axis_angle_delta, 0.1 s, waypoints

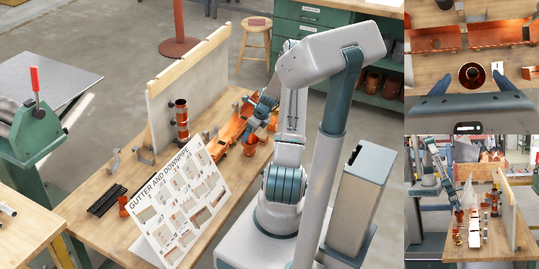R 391 -409 127, 34 2 -94, 5 -100 0, 100. Base. Camera -221 768 1211, 46 -62 -64, -82 -57 -4

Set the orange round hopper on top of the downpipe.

position: 0.0 0.0 -2.0; rotation: -0.62 -0.69 -0.37 0.2
base: 0.0 0.0 0.0
